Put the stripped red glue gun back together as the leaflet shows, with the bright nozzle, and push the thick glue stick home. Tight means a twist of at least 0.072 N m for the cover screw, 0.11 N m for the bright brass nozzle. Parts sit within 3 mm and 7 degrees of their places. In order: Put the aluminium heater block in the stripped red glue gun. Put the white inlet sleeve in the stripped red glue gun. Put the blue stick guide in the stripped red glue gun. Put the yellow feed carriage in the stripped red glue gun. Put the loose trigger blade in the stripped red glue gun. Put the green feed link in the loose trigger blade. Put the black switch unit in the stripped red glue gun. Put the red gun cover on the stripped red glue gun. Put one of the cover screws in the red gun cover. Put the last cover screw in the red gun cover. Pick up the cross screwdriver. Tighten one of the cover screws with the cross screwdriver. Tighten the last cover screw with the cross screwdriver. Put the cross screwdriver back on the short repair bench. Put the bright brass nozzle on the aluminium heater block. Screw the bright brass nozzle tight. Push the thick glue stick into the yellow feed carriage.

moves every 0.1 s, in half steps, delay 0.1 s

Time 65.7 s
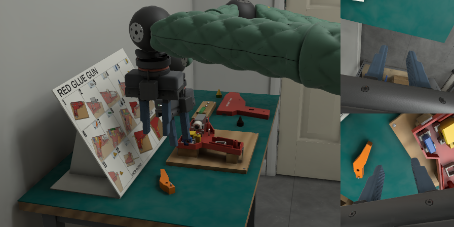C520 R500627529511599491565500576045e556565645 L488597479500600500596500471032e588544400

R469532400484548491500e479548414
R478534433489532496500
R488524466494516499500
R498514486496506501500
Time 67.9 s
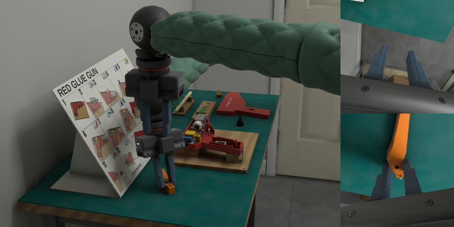C520 R492643506513596476589500546019e551578628 L488597479500600500596500471032e588544400

R505452503500504502500
R509436515500522502500
R517434530500544500500
R525440551500568500500e520440559
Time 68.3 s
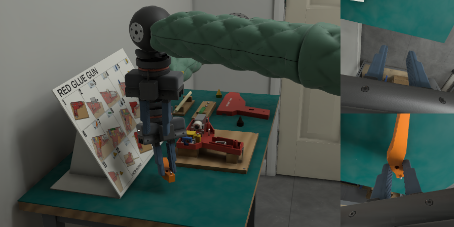C520 R493634508510596475593500536019e552573630 L488597479500600500596500471032e588544400

R531454566500586500500e530426572
R537466573500594500500e536422569
R539474576500598498500e541420562
R542480578500596498500e545414549
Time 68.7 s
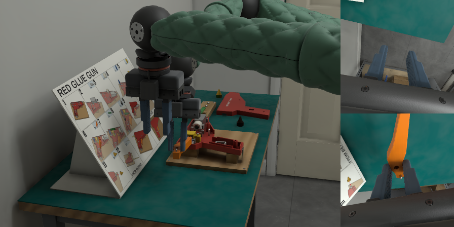C520 R500626521493596474597501474019e559556646 L489596479500600500596500471032e588544400

R542484580500596500500
R542486582500598500500
R543490584500598500500
R543492584500596498500e547424502
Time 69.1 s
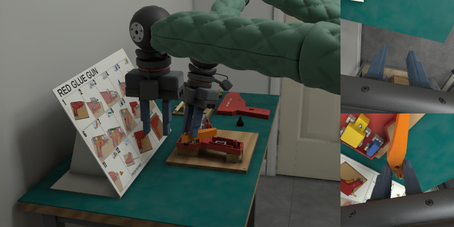C520 R508623538477596484557500418019e571535657 L489597479500600500596500471032e588544400

R545494584502596498500
R544496582502592500500
R541502576502582500500
R532510559500558498500
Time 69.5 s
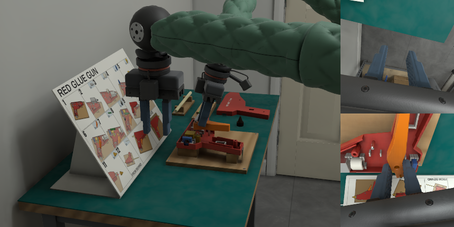C520 R517623556472596502493500400019e583517658 L489597479500600500596500471032e588544400

R523514541500534498500
R512510520
R507504507500504500500e494504489
Re494504487
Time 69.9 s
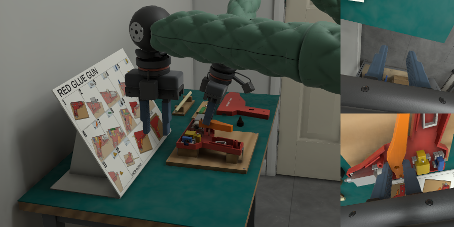C520 R521626563474596508471500404019e587514659 L488597479500600500596500471032e588544400

hold
R502496502
hold
hold
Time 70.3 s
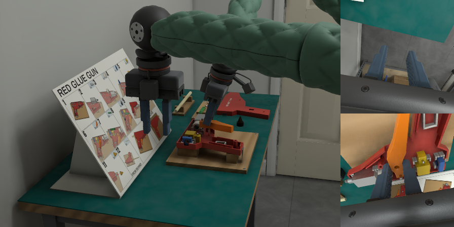C520 R521626563474596508471500404019e587513658 L489597479500600500596500471032e588544400

R502498502
R502500502502500500500
R502504502
R502506502
R502508502
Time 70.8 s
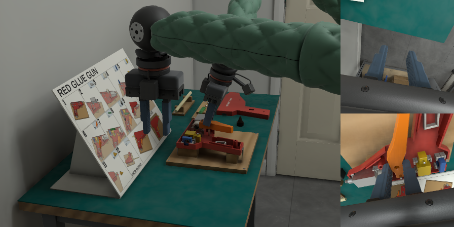C520 R521626563474596509471501404019e587513658 L489597479500600500596500471032e588544400

R502508502
R502510502
R502510502
R502510502
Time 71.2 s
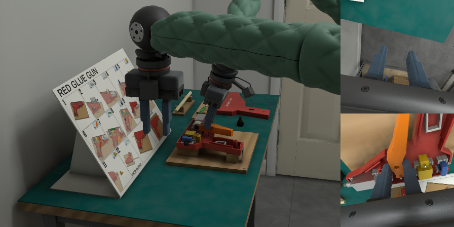C520 R521629563474596509471501404019e586514657 L488597479500600500596500471032e588544400

R502508502
R502510502
R502510502
R502506502
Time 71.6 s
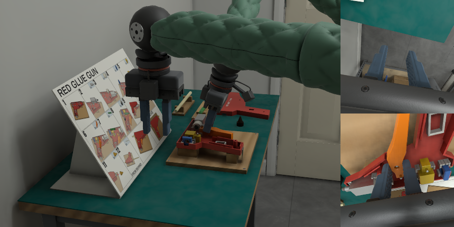C520 R521631563474596509471501404019e585515657 L488597479500600500596500471032e588544400

hold
R502500502
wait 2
R502500502500500500510
R502500502500500500504
hold
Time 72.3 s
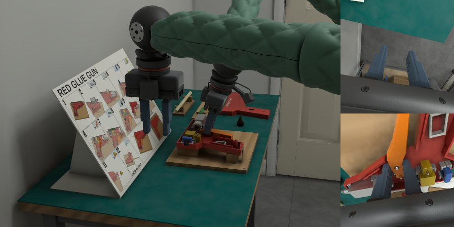C520 R521632563474596508471500404019e585515657 L489597479500600500596500471032e588544400

hold
hold
hold
R502486502
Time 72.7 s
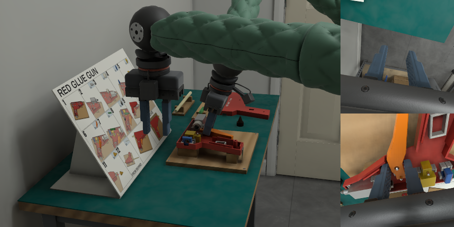C520 R521633563474596508471501404023e584515657 L488597479500600500596500471032e588544400

R502466502
R502456512500494500500
R501458532500484498500
R502472559499464494517
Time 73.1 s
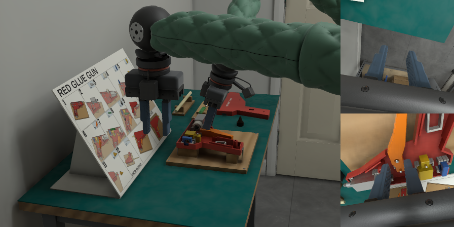C520 R521628564474596508472501404023e587514659 L488597479500600500596500471032e588544400

R501486587498440488500e516556619
R502498605500424486500e520574632
R505502611502418486500e522584628
R506504607504416485500e520584606
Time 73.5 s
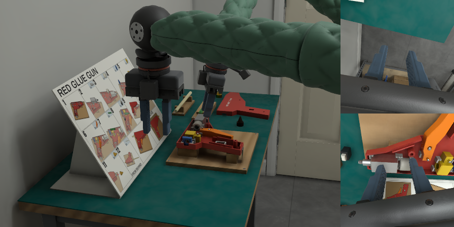C520 R521624580480598499511501401040e593522682 L488596479500600500596500471032e588544400

R504508607506416487500e522578592
R503510611508414486500e524572579
R504514617512412488500e524564567
R504520619512412490500e522558557
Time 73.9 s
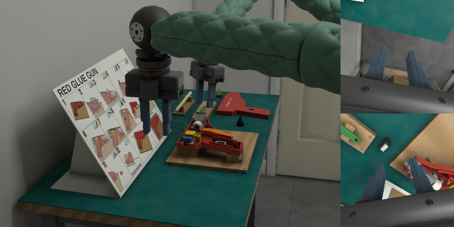C520 R522626603493600494566500425040e600537704 L489597479500600500596500471032e588544400

R503524599511430494500e515546540
R501526567508458497500e506534523
R502520536504480499500e497522509
R500508514
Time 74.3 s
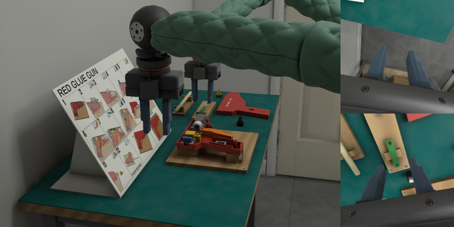C520 R522632623500600499594500465040e605546715 L489597479500600500596500471032e588545400

R501500504502498500500
R502498502
R502498502500500500500
hold
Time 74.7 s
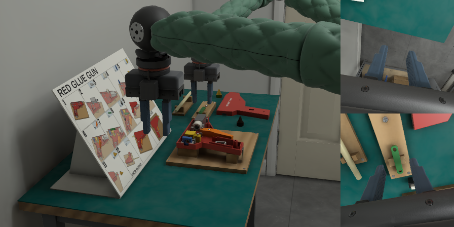C520 R522633625500600500595500469040e606547715 L488597479500600500596500471032e588544400

R502498502500500500484
R502506502
R502518502
R503526504
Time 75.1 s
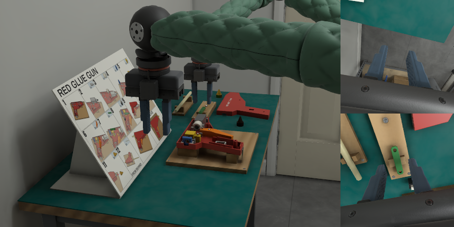C520 R522634625500600500595500469026e606547715 L489597479500600500596500471032e588544400

R502528502
R502518502
R502508502
hold
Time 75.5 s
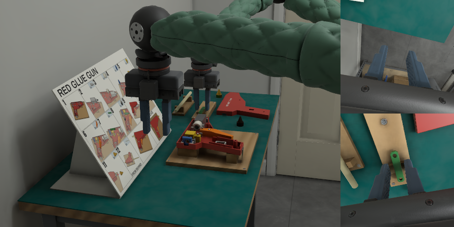C520 R522639625500600500595500469024e604550716 L488597479500600500596500471032e588544400

hold
R502498502500500500476
hold
hold
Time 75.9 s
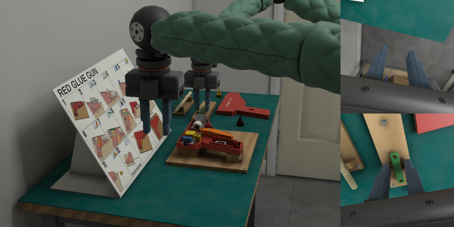C520 R522640626500600500595500469023e604550716 L489597479500600500596500471032e588544400

hold
hold
hold
R504476499
R503452493
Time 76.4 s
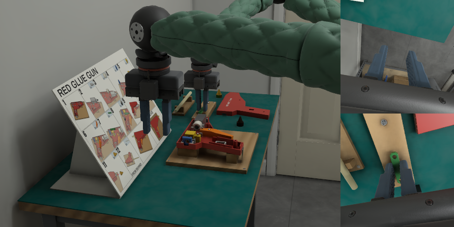C520 R522639626501600500595500469011e604550716 L488597479500600500596500471032e588544400

R499438470e485474474
R496438440e468466455
R492448406e446468434
R490464384498502500500e433472418
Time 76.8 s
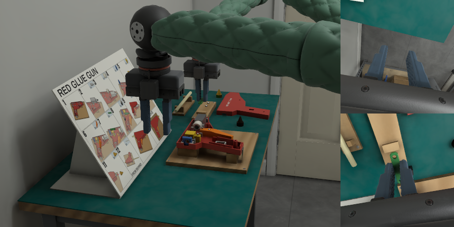C520 R521627617500600500595500469011e603544711 L489596479500600500596500471032e588545400

R490478372
R492484368
R492490369500502502500e426490397
R492496371e429492392
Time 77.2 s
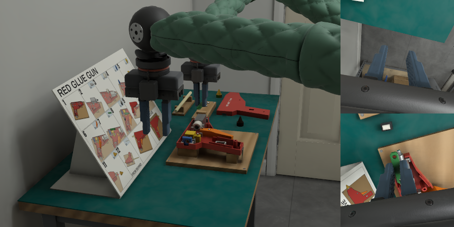C520 R519623589500600500595500468011e590538694 L488597479500600500596500471032e588544400

R491500378e436500397
R493508388e441510403
R494514418498502500500e453514425
R498516450
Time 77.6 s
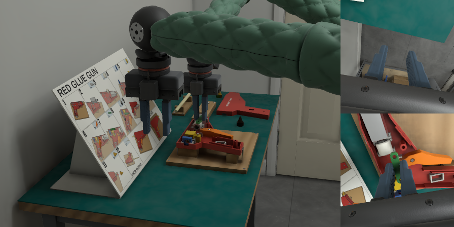C520 R516625564500600501594500467011e577536673 L488597479500600500596500471032e588544400

R501510480498500500500
R501504496
hold
hold
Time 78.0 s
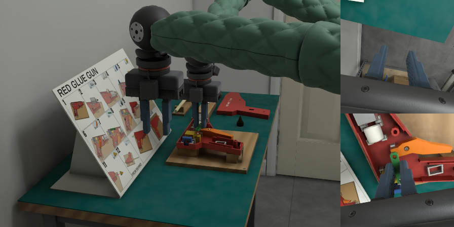C520 R516627559500600500594500467011e574537667 L489596479500600500596500471032e588544400

R502496500
hold
hold
R502500502500502500500
R502502502
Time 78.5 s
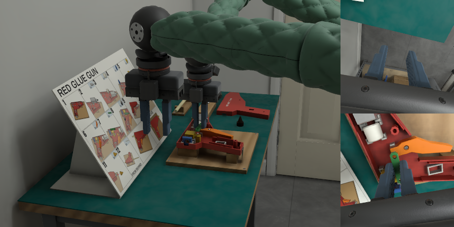C520 R516627559500600500594500467011e574537667 L488597479500600500596500471032e588544400

R502506502
R502508502
R504510501
R502508502
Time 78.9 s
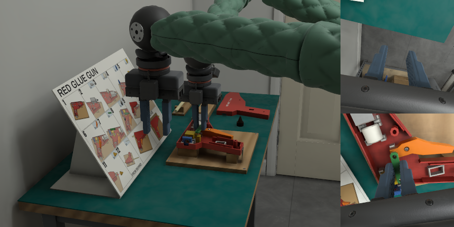C520 R516629559500600500594500466011e573538667 L488597479500600500596500471032e588544400

R502506502
hold
hold
R502500502500500500510
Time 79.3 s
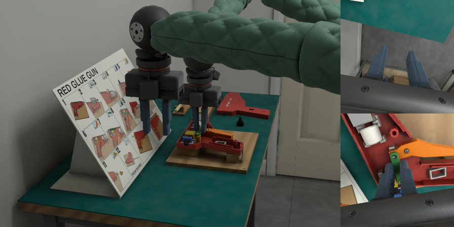C520 R516630559500600500594500466011e573538667 L489597479500600500596500471032e588544400

R502500502500500500505
hold
hold
R502492502
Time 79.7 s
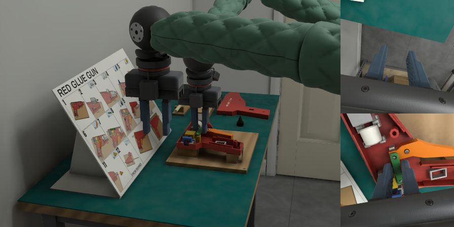C520 R516631559500600500594500466016e573539666 L488597479500600500596500471032e588544400

R502478502
R503464504
R507462517
R510468537500502500529
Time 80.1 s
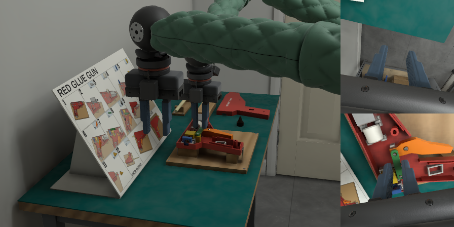C520 R516626559500600500594500466016e574537667 L488597479500600500596500471032e588544400

R516480568e526496546
R520492594
R521498612
R522506620500502500500
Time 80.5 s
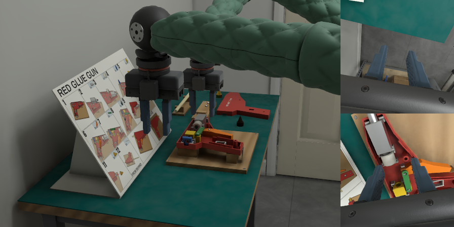C520 R520623578500600500594500465045e584536684 L489596479500600500596500471032e588544400

R518516619e544524582
R515522611500502500500e543526574
R508528594e532530559
R500534569e515532538
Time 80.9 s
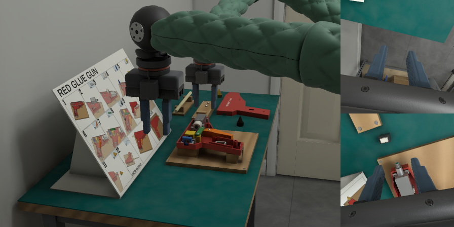C520 R522627599500600500593500464045e593539698 L489597479500600500596500471032e588544400

R495538541
R494536515
R496520503
R498506502
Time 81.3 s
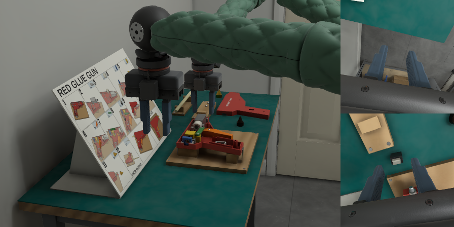C520 R521635606500600500593500464045e595544704 L488597479500600500596500471032e588544400

hold
hold
hold
hold
R502512500500504500487
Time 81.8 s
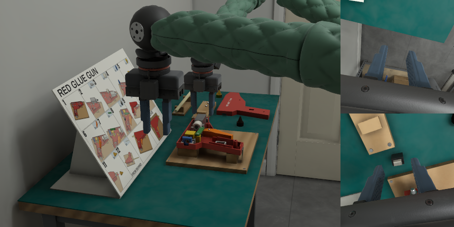C520 R521636607500600500593500464045e595545704 L489596479500600500596500471032e588544400

R504526501500506500500
R504530501
R505526503
R504514501
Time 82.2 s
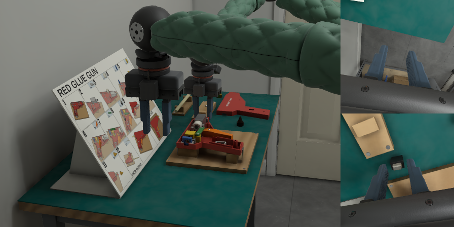C520 R521640606500600500592500461032e593546703 L488597479500600500596500471032e588544400

R502504502
R502500500
R502498502500500500478
R502498502
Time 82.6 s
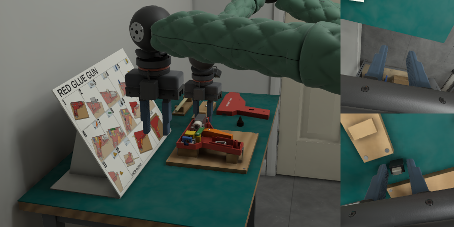C520 R521643606500600500592500461032e593548704 L489597479500600500596500471032e588544400

hold
hold
hold
hold
R502478502e497492492
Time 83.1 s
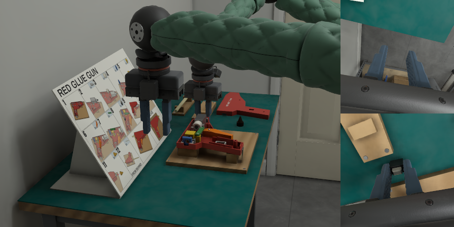C520 R521643606500600500592500461021e593548704 L488597479500600500596500471032e588544400

R502456500
R503430491
R505416479500498500500
R508412452e490464465
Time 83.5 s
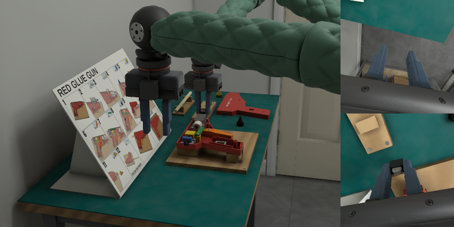C520 R521633605500600500592500461021e594544703 L489597479500600500596500471032e588544400

R512426425500496500500e475462446
R514446402500494500500e460470430
R515462388500494500500e450478419
R516480382500494500500e444486410
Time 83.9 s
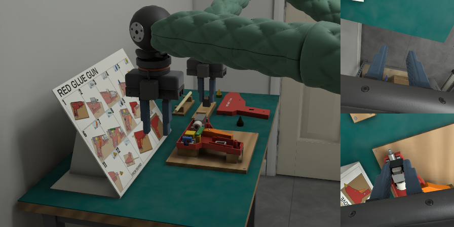C520 R523619588500600500593500465021e592535694 L489597479500600500596500471032e588544400

R517490384498494500500e446490410
R518498381498494500500e445498406
R519506383e445504404
R516518392498496500500e447512405
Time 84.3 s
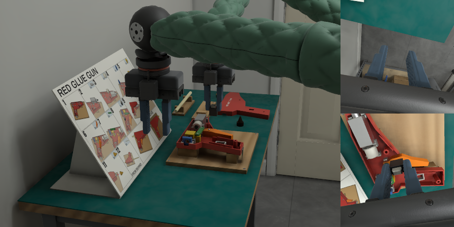C520 R527618563500600500595500468021e582530675 L488597479500600500596500471032e588544400

R513526411498496500500e454516419
R510534439
R505530471
R505520491
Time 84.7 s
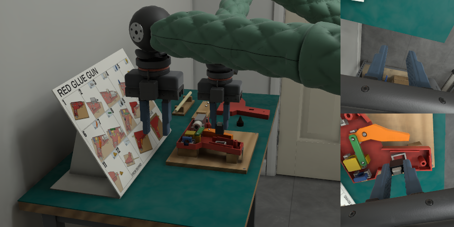C520 R529624545500600500595500470021e574531659 L488597479500600500596500471032e588544400

R504506499
hold
R502498500
hold
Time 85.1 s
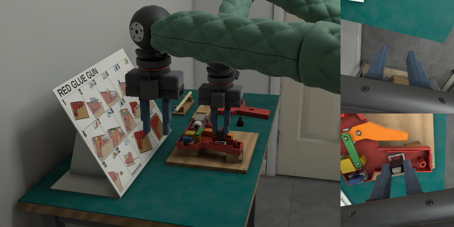C520 R529626545500600500595500470021e573533658 L489596479500600500596500471032e588544400

hold
R500502502500498502500
R500506502
R502510502
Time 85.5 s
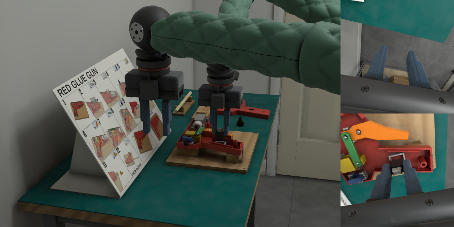C520 R529627545500600500596500471021e572533657 L489597479500600500596500471032e588544400

R502512502
R502512502
R502510502
R502508502
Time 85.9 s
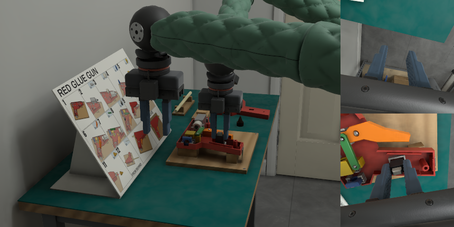C520 R529630545500600500596500471021e572534657 L488597479500600500596500471032e588544400

R502512502
R502514502
hold
R502516502
hold
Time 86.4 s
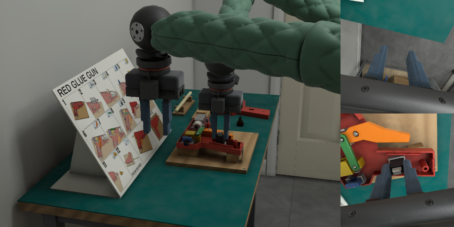C520 R529630545499600500596501471021e571535657 L489597479500600500596500471032e588544400

hold
R502504502
R502478502
R502468502
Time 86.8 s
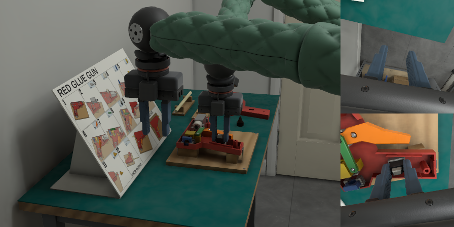C520 R529631545500600500596500471021e571535657 L488597479500600500596500471032e588544400

R502468502
R502478502
hold
hold
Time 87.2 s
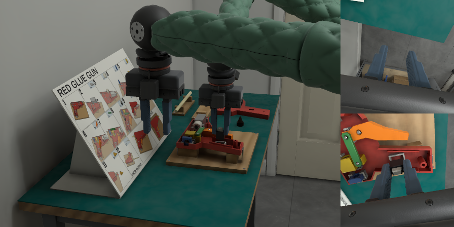C520 R529626545499600500596501471021e572533658 L489596479500600500596500471032e588544400

hold
R502496502
hold
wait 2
R502502500
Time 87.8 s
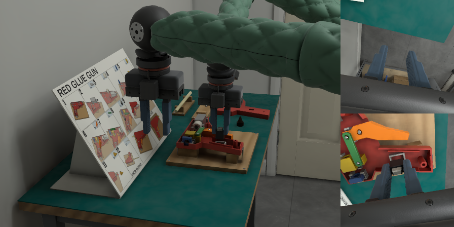C520 R529626545500600500596500471021e572533658 L489596479500600500596500471032e588544400

R504508499500502498500
R504512501e490514490
R502512502
R502510502
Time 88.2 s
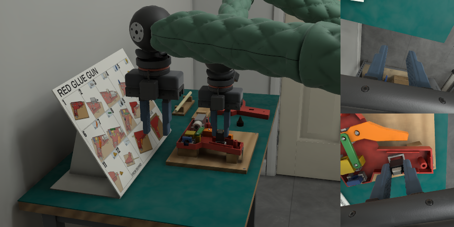C520 R529628545501600500595499470021e572534658 L488597479500600500596500471032e588544400

R502508502
R502508502
R502510500
R502506500
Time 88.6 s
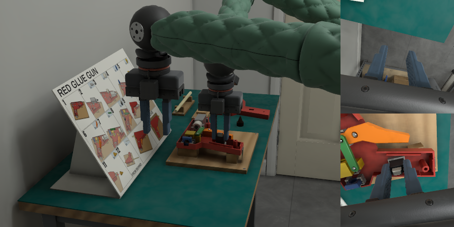C520 R529631545501600500595499470021e571535657 L489596479500600500596500471032e588544400

R502502500
R502500500
hold
hold
R502498502498500500510
